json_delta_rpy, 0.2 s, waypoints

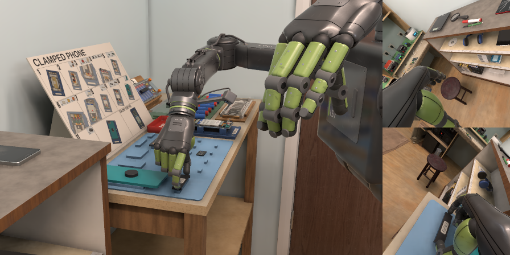R 424 -27 20, -1 0 -100, 28 96 0, 39, tips 15 10 115, 15 84 116, 6 44 74, -10 40 66, -22 39 60. L 296 370 277, 0 0 -100, -83 -55 0, 96, tips 15 12 123, 21 -106 124, 4 -106 125, -13 -107 122, -28 -104 102. Base. Camera 439 792 388, -4 -96 -29, -100 4 1

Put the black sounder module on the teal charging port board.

{"right": {"position": {"x": -0.1, "y": -0.4, "z": -1.2}, "grip": 0.39, "thumb": {"thumb_x": 0.6, "thumb_y": 2.6, "thumb_z": -3.5}, "index": {"index_x": 0.5, "index_y": -2.5, "index_z": -3.5}, "middle": {"middle_x": 0.0, "middle_y": 0.0, "middle_z": 0.1}, "ring": {"ring_x": -0.1, "ring_y": 0.0, "ring_z": 0.1}, "little": {"little_x": 0.2, "little_y": 0.0, "little_z": 0.1}}, "left": {"position": {"x": 0.2, "y": 0.1, "z": -0.1}, "rotation": {"roll": 0.1, "pitch": 0.0, "yaw": 0.0}}}
